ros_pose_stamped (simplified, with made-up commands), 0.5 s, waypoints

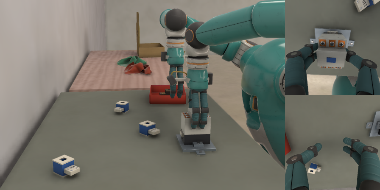R 418 25 953, 1 3 -100, -5 100 3, 51, tips 0 -35 145, 12 34 147, -12 34 147. L 381 235 922, 1 1 -100, 5 -100 -1, 47, tips 0 30 144, 12 -34 146, -12 -33 146. Base. Camera 543 1149 1237, -1 -97 -26, -100 2 -1
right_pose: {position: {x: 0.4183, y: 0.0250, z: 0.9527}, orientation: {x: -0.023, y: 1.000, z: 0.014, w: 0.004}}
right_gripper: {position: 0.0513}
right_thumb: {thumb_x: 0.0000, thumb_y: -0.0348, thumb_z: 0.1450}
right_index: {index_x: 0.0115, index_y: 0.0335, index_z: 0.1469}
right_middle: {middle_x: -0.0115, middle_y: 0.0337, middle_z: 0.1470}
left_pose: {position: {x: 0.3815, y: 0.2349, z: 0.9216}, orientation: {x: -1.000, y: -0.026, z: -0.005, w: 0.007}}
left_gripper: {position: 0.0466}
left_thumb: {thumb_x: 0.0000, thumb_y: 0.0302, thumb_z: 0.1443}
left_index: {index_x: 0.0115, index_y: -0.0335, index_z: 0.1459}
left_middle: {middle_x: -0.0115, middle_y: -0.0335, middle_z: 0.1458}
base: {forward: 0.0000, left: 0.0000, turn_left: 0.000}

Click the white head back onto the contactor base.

right_pose: {position: {x: 0.4194, y: 0.0259, z: 0.9529}, orientation: {x: -0.023, y: 1.000, z: 0.014, w: 0.004}}
right_gripper: {position: 0.0516}
right_thumb: {thumb_x: 0.0000, thumb_y: -0.0351, thumb_z: 0.1450}
right_index: {index_x: 0.0115, index_y: 0.0337, index_z: 0.1468}
right_middle: {middle_x: -0.0115, middle_y: 0.0338, middle_z: 0.1469}
left_pose: {position: {x: 0.3814, y: 0.2359, z: 0.9242}, orientation: {x: -1.000, y: -0.026, z: -0.002, w: 0.005}}
left_gripper: {position: 0.0428}
left_thumb: {thumb_x: 0.0000, thumb_y: 0.0313, thumb_z: 0.1448}
left_index: {index_x: 0.0115, index_y: -0.0338, index_z: 0.1467}
left_middle: {middle_x: -0.0115, middle_y: -0.0332, middle_z: 0.1469}
base: {forward: 0.0000, left: -0.0001, turn_left: 0.000}
